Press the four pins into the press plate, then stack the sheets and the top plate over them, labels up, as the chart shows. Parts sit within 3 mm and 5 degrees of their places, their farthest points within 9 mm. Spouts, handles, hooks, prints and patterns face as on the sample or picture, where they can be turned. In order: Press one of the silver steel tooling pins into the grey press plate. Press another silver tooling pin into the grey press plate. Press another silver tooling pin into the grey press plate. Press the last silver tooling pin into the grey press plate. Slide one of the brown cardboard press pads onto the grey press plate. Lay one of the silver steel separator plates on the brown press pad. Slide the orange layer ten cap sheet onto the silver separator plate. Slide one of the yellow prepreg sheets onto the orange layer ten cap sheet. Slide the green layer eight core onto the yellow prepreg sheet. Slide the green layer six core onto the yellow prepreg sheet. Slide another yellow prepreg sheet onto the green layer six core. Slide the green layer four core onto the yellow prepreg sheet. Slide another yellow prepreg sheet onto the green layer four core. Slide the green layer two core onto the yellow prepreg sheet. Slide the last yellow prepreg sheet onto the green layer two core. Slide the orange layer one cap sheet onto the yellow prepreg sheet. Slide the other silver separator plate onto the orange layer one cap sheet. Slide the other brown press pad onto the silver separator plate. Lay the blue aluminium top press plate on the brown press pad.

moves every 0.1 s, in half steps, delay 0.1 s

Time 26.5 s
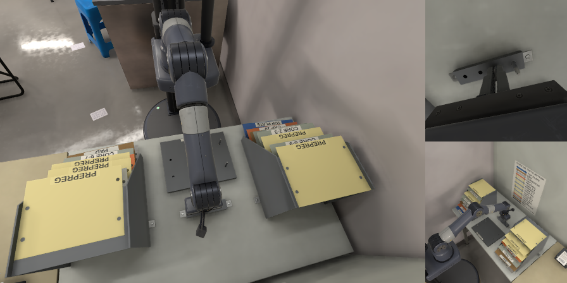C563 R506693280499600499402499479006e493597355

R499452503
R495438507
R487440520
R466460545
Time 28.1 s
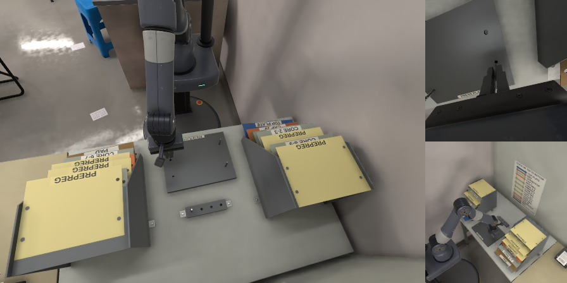C563 R475685327499600499402499478006e476560380

hold
hold
hold
R498508501
R498518501
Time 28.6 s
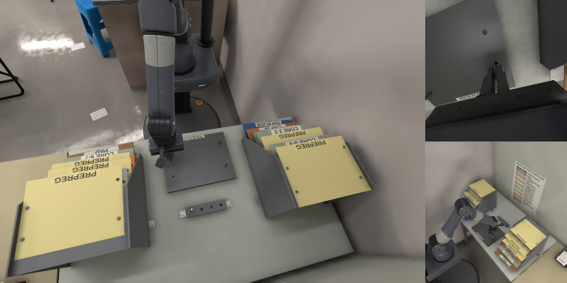C563 R475687327499600499402499479006e476561378

R501522502
R501516502
R499508503
R498502501
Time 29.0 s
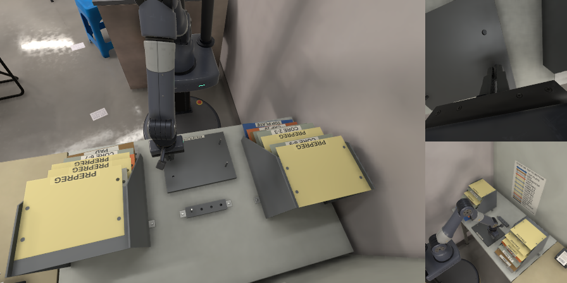C563 R475691327499600499402499479006e476563376

hold
hold
R498508501
R498516501
R498518501
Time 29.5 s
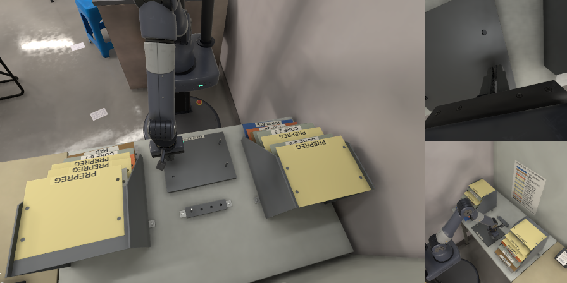C563 R475692327499600499402499478006e476564375

R498520501
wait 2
R498516501
R498518501
hold
R498516501
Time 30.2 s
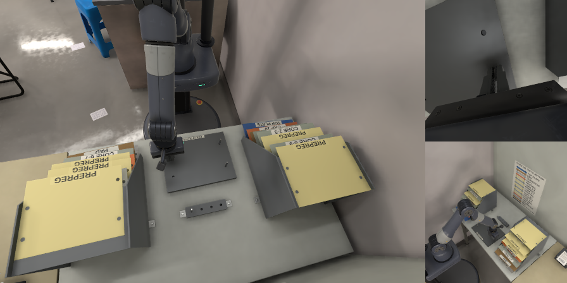C563 R475693327499600499402499478006e476565374

R498508501
R498498501
hold
R498496501
hold
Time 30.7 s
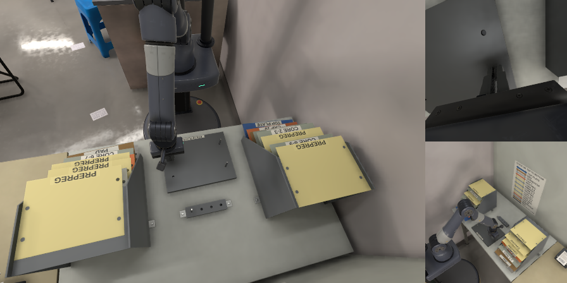C563 R475693327499600499402499478006e476565375

hold
R498496501500500500515
hold
hold
hold
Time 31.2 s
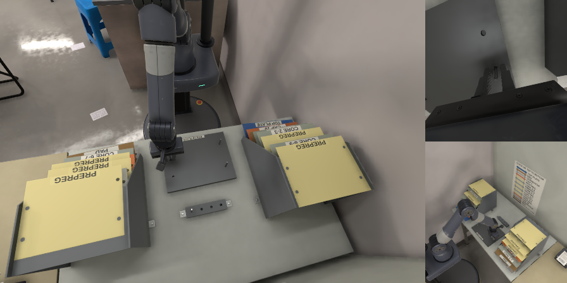C563 R475693327500600499402499478021e476565375

R501486502
R501462502
R504444494
R510438480
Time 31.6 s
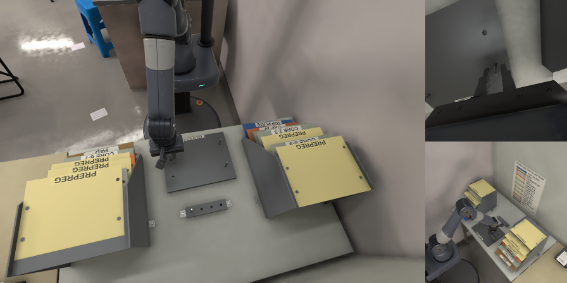C563 R475687326499600499402499479021e476562377

R521452456
R534478428
R541496411
R544500407
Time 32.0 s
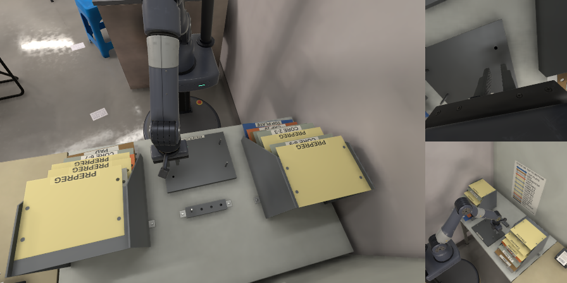C563 R480679314499600500402499479021e479562378

R544500407
R547500408
R543500410
R543500410
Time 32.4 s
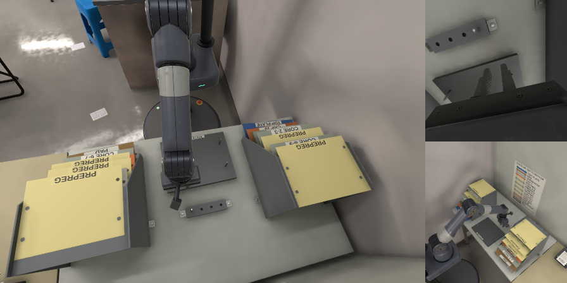C563 R490679293499600500402499479021e484574366

R537506424
R526518445
R514520469
R505510488
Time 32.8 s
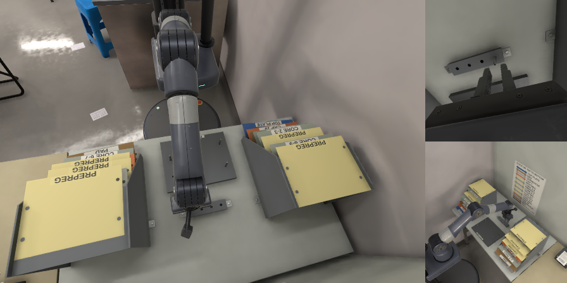C563 R497682279499600500402499479021e488590357

R501500497
R498496501
hold
R498508501
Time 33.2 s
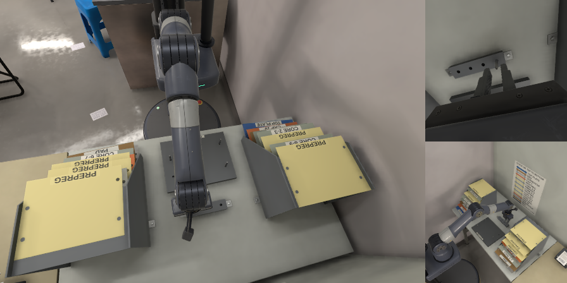C563 R498683278499600500402499479021e488592356

R498528501
R498542501
R499546503
R501534502
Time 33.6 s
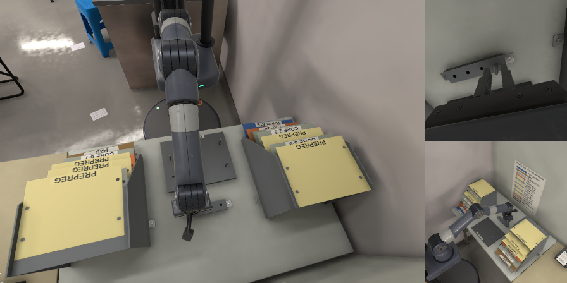C563 R497689278499600500402499479021e488595354

R501516502
hold
hold
R498498501500500500478
hold
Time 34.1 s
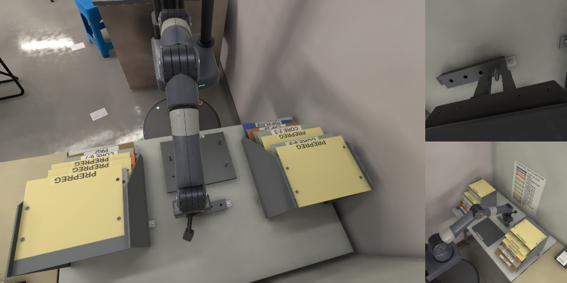C563 R498693278499600500402499479021e489598353

hold
hold
hold
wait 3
R499476503
